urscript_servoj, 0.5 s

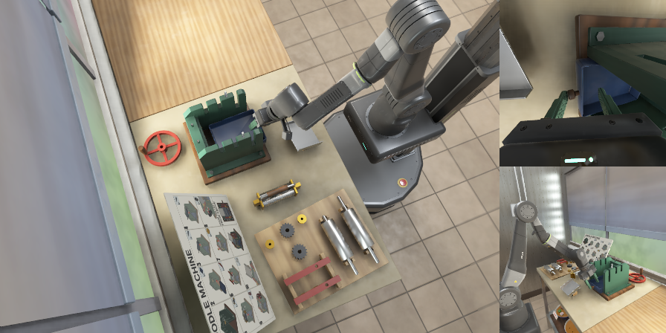R joints 1 28 106 -28 29 -71, 536 -114 58, 34 -23 -91, 94 8 33, 58. Torso joints 291. Base. Camera 729 362 1144, -9 -30 -95, -93 37 -3
servoj([0.0140, 0.4814, 1.8540, -0.4818, 0.4975, -1.2396])
rq_move(120)
set_torso([0.291])
set_base([0.000, 0.000, 0.0000])

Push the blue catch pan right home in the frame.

servoj([0.0216, 0.4887, 1.8649, -0.5448, 0.4225, -1.1798])
